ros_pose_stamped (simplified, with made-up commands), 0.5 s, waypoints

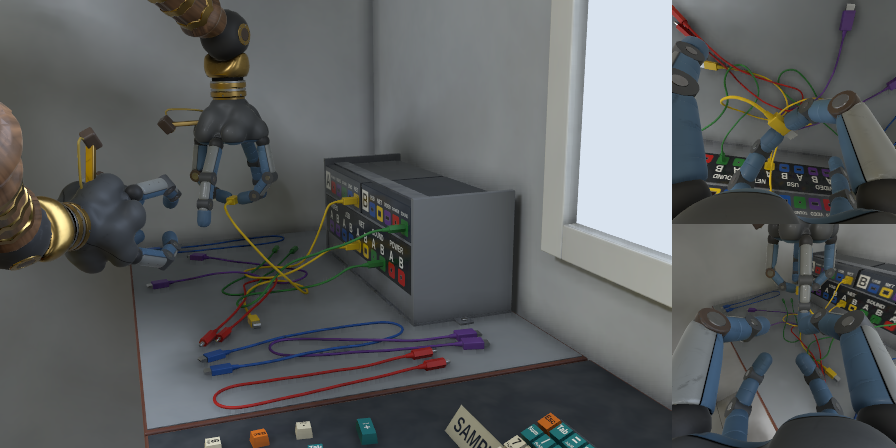R 484 -9 983, 54 82 -17, 52 -49 -70, 55, tips 0 -37 178, 37 0 179, 0 37 178, -37 0 179. L 630 146 964, 0 0 -100, -83 55 0, 9, tips 0 14 161, 116 0 177, 0 -14 162, -116 0 177. Base. Camera 460 -1056 1209, 27 93 -23, 96 -29 -3
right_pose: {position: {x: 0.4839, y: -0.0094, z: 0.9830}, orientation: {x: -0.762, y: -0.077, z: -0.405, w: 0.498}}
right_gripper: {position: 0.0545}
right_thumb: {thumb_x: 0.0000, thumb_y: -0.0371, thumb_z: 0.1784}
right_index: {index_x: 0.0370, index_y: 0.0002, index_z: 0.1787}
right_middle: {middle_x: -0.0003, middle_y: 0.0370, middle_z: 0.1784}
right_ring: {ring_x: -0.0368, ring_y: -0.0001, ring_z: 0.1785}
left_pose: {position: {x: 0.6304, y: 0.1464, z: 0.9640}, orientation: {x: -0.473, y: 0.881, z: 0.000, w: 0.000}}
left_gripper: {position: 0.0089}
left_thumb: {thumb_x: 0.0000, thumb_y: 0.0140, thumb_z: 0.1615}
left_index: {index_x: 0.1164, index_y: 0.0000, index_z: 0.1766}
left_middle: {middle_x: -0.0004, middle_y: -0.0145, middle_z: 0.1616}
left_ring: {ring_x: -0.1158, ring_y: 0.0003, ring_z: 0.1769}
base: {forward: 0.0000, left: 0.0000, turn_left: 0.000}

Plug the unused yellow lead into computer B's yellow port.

right_pose: {position: {x: 0.5493, y: 0.0234, z: 1.0055}, orientation: {x: -0.763, y: -0.077, z: -0.405, w: 0.498}}
right_gripper: {position: 0.0546}
right_thumb: {thumb_x: 0.0000, thumb_y: -0.0368, thumb_z: 0.1787}
right_middle: {middle_x: -0.0003, middle_y: 0.0371, middle_z: 0.1784}
right_ring: {ring_x: -0.0369, ring_y: -0.0001, ring_z: 0.1785}
left_pose: {position: {x: 0.6305, y: 0.1464, z: 0.9642}, orientation: {x: -0.473, y: 0.881, z: 0.000, w: 0.000}}
left_gripper: {position: 0.0000}
left_thumb: {thumb_x: 0.0000, thumb_y: 0.0072, thumb_z: 0.1570}
left_index: {index_x: 0.1147, index_y: 0.0000, index_z: 0.1775}
left_middle: {middle_x: 0.0005, middle_y: -0.0023, middle_z: 0.1539}
left_ring: {ring_x: -0.1155, ring_y: 0.0003, ring_z: 0.1770}
base: {forward: 0.0000, left: 0.0001, turn_left: 0.000}
